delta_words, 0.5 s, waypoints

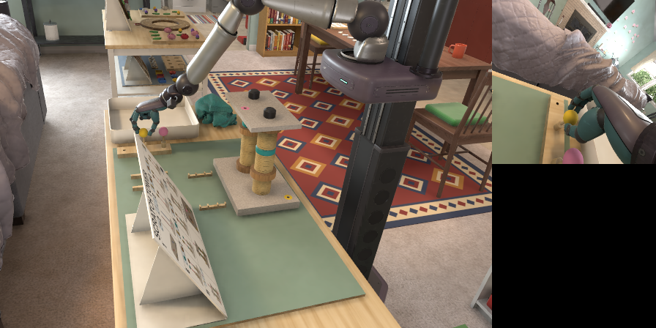R -314 673 1313, -21 98 1, -98 -21 3, 26, tips 15 24 124, 24 65 126, 6 66 125, -10 42 57, -22 42 51. Base. Camera 773, 4 51 86, 100 -8 0

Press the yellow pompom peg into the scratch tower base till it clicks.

R up 17 tipaway 0 close 15t502521494i498488496m500491497r499501499l500500500 B500500500
